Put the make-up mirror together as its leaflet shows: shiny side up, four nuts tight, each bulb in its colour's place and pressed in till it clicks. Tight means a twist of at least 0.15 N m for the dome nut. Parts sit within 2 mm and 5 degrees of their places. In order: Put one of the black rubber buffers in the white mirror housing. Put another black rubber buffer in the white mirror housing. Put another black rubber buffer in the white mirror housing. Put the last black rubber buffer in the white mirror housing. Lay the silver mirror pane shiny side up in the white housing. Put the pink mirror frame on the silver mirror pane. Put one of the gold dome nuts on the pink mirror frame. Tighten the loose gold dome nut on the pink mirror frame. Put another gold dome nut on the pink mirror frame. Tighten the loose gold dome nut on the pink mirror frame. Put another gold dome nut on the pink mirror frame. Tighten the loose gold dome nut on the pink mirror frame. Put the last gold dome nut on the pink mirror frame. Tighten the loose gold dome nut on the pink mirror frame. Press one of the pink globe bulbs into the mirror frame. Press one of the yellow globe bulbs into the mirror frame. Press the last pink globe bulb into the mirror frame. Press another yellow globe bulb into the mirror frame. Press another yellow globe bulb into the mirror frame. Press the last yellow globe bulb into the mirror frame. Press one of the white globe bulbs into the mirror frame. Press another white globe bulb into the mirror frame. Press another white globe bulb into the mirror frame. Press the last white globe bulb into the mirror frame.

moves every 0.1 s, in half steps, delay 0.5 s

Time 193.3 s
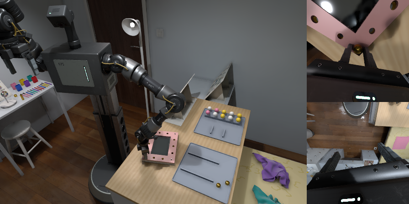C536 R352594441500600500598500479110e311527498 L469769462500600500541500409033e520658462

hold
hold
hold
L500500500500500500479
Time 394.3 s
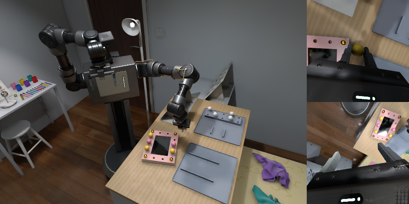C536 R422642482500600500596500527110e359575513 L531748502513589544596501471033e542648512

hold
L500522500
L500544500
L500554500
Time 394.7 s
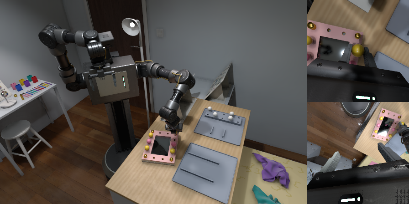C536 R422642482500600500596500527110e359575513 L522750498510588547598500479033e538651508

L500546500
L499530502
L500514500e497508497
L500510500e497502497
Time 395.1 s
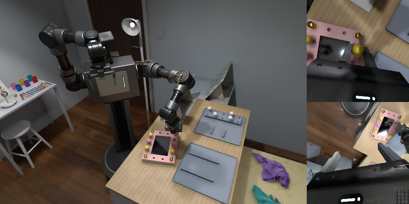C536 R422642482500600500596500527110e358575513 L522753498510588547598500479033e537654507

L500516500e493510496
L500518500e495512496
L500518500
L500520500
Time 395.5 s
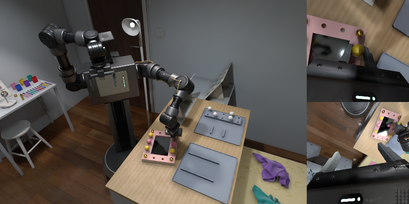C536 R422642482500600500596500527110e358575513 L522761499510588547598500479033e536659506

L500518500
hold
hold
hold
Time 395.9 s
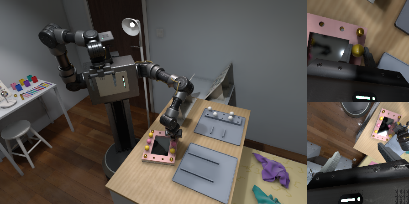C536 R422642482500600500596500527110e359575513 L522764499510588547598500479033e535661505

hold
L500502500
L500496500
hold
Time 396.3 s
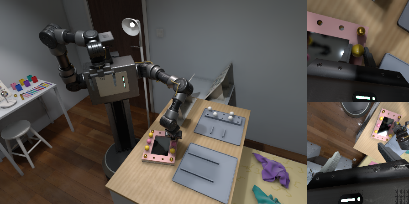C536 R422642482500600500596500527110e359575513 L522766499510588547598500479033e535663505

hold
hold
L500500500
L500502500500500500514
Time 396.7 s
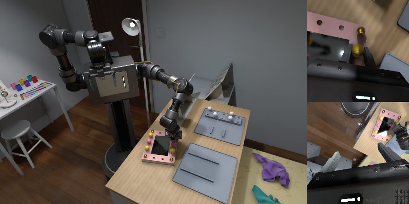C536 R422642482500600500596500527110e359575513 L522766499510588547598500479033e535663505

L500502500500500500512
R500500500
hold
L500498500
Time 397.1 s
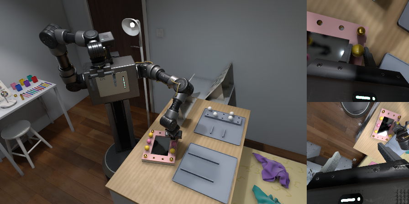C536 R422642482500600500596500527110e359575513 L522766499510588547598500479033e535663505

L499476502
L501452502
L515430506499502502500
L534422514499506502500
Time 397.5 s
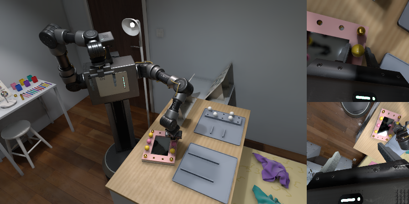C536 R422642482500600500596500527110e359575513 L522767499510588547598500479047e535663505

L565444527497512503500e544444550
L589478538495516505500
L602498542495518505500
L604502542495520505500
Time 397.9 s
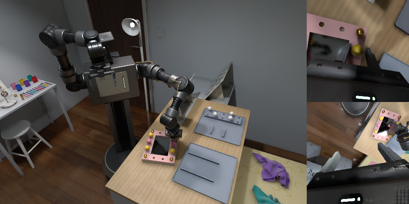C536 R422642482500600500596500527110e359575513 L522762499510588547598500479045e536659506

L602500542495520505500
L602500544495520503500e543492568
L602500544495520503500e536490564
L602500542495520503500e538504571
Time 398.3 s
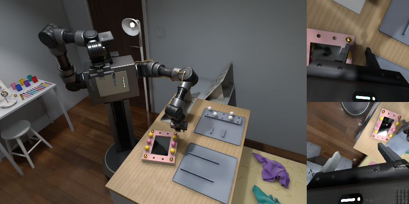C536 R422642482500600500596500527110e358575513 L537751505512590543595502470045e548649520

L601500541495520503500e538514577
L602500542496520501500e536522579
L604500542496520501500e531524575
L602500542496520501500e525524572
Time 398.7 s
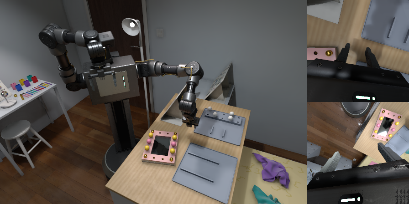C536 R422642482500600500596500527110e358574513 L558751514514592538590504457045e558647534

L602500544496520501500e521526566
L601498541496520501500e517530559
L601500541496520501500e512528551
L602500542496520499500e509530540
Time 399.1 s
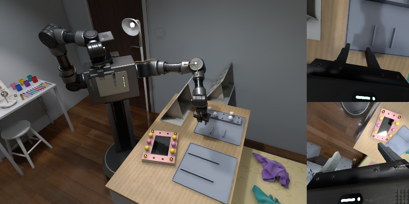C536 R422642482500600500596500527110e358574513 L580751522517593532583504444045e565651550

L604500542496520499500e506526529
L603498540496520499500e504522516
L599498539494520498500e502520507
L594500535496520499500e498524487
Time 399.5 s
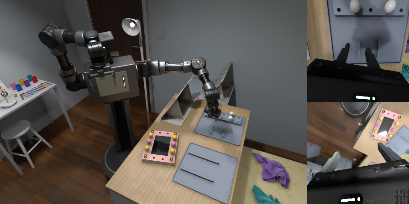C536 R422642482500600500596500527110e358575513 L601751531520594526574504433045e569657563

L577500528496516499500e498522477
L555500518498512499500e494522471
L529498508499506498500e498512487
L510498501
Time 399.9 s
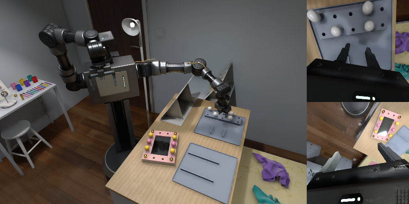C536 R422642482500600500596500527110e358574513 L620751539522595522565503424045e570661566

hold
hold
L499520498
L499544498
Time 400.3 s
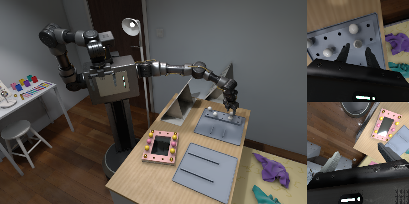C536 R422642482500600500596500527110e359575513 L637751546524596517555501416045e569666562

L498560499
L500564500
L500556500
L500544500
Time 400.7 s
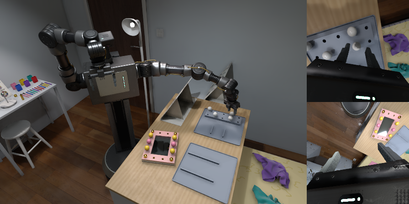C536 R422642482500600500596500527110e358574513 L638751546525595516555500416045e569667562

L498524499
hold
hold
L500498500500500500478
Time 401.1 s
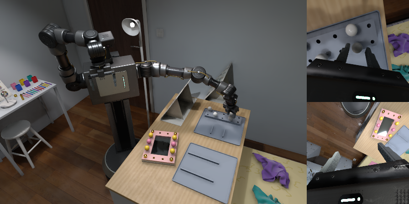C536 R422642482500600500596500527110e358574513 L638764546525595517555500416045e567675558

hold
hold
hold
hold
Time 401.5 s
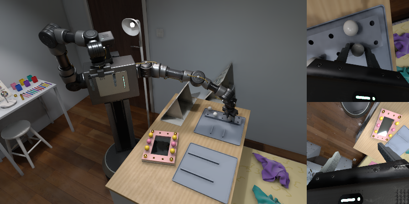C536 R422642482500600500596500527110e358574513 L637768546525595516555500416045e567678557

hold
hold
hold
L500476500
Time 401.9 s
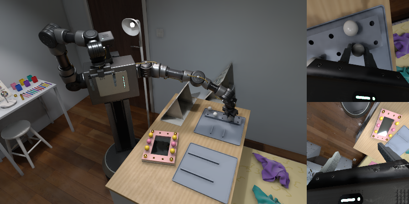C536 R422642482500600500596500527110e358574513 L638768546525595517555500416033e567678556

L498450499
L488424492
L474414482
L453426462
L433452442
L417476433
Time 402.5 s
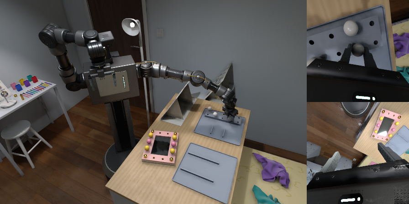C536 R422642482500600500596500527110e358574513 L638765546525595517555500416033e568674559

L410488437
L402494443499500502500
L400496451
L398498458e497488489
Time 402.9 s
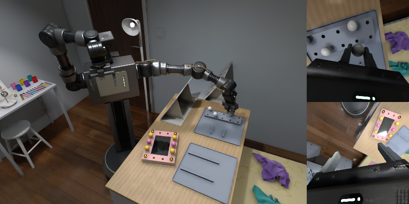C536 R422642482500600500596500527110e358574513 L631750541525595516555500416033e570663566

L393500461e496478478
L391500465e495478474
L390500469e493476467
L389500475e492480462
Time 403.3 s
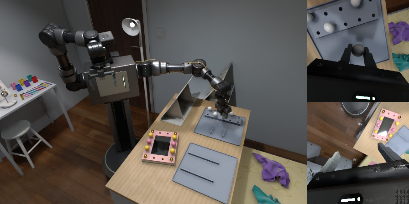C536 R422642482500600500596500527110e358574513 L614747529526595516555500416033e570662567

L388500476e488476453
L387502482e486476448
L386502484e483478443
L387502489e477474435
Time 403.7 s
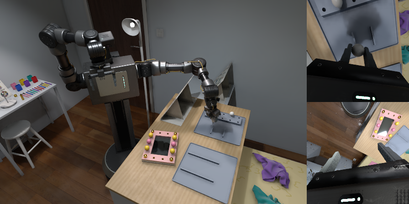C536 R422642482500600500596500527110e359574513 L593747521526595516554499416033e569658564

L388502491e471476427
L385504494e468486424
L385506496e458484415
L386508499e447480408
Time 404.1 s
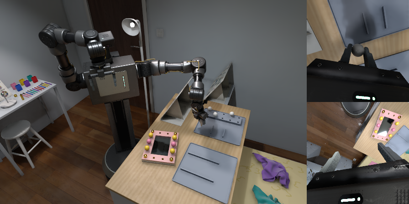C536 R422642482500600500596500527110e358574513 L567747515526595516554499416033e566652553

L388508499e445488409
L387510501e440502410
L395510503e437508415
L417510506
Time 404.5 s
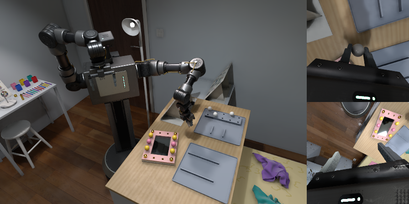C536 R422642482500600500596500527110e359575513 L544747514525595516554499416033e559648537

L441508504
L468506501
hold
hold
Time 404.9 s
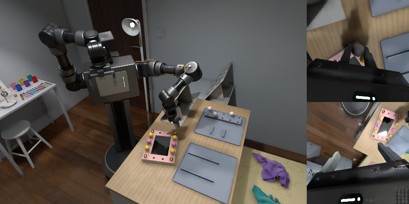C536 R422642482500600500596500527110e359575513 L521749513525595516554499416033e547647518

hold
L500522500
L500544500
L500552500
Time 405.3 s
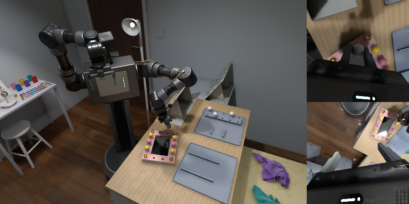C536 R422642482500600500596500527110e359575513 L511750514525595516555500416033e541648512

L500544500
L500530500
L499516502
L498512499
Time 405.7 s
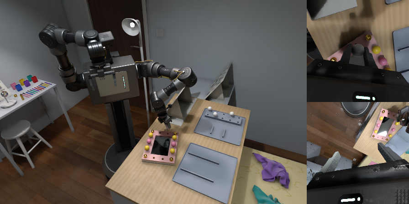C536 R422642482500600500596500527110e359575513 L511752514525596516555500416033e541650511

L498516499
L500518500
L500518500
L500520500
